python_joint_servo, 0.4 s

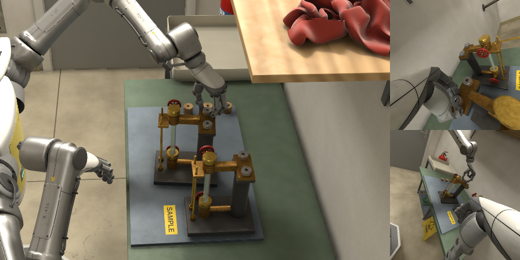R joints 43 89 15 132 -63 93 -153, 313 -260 298, 0 0 -100, 79 61 0, 104, tips 9 -10 133, 25 112 135, 7 113 135, -11 113 131. L joints 122 55 -105 102 105 -41 30, 683 54 253, 1 0 -100, -76 65 0, 28, tips 15 -28 134, 25 -72 136, 7 -72 135, -11 -43 71. Torso joints 630. Base. Camera 384 -1311 1472, 14 72 -68, 99 -14 5
right.servo_j([0.747, 1.548, 0.264, 2.301, -1.107, 1.623, -2.666])
right.gripper.move(0.104)
right.move_thumb(0.009, -0.010, 0.133)
right.move_index(0.025, 0.112, 0.135)
right.move_middle(0.007, 0.113, 0.135)
right.move_ring(-0.011, 0.113, 0.131)
left.servo_j([2.126, 0.952, -1.831, 1.784, 1.834, -0.713, 0.521])
left.gripper.move(0.028)
left.move_thumb(0.015, -0.028, 0.134)
left.move_index(0.025, -0.072, 0.136)
left.move_middle(0.007, -0.072, 0.135)
left.move_ring(-0.011, -0.043, 0.071)
torso.move(0.630)
base.move(0.000, 0.000, 0.000)

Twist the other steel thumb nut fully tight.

right.servo_j([0.749, 1.549, 0.260, 2.300, -1.107, 1.622, -2.666])
left.servo_j([2.002, 0.960, -1.646, 1.685, 2.026, -0.812, 0.084])
left.gripper.move(0.021)
left.move_thumb(0.015, -0.027, 0.134)
left.move_index(0.025, -0.063, 0.136)
left.move_middle(0.007, -0.065, 0.135)
left.move_ring(-0.011, -0.044, 0.070)
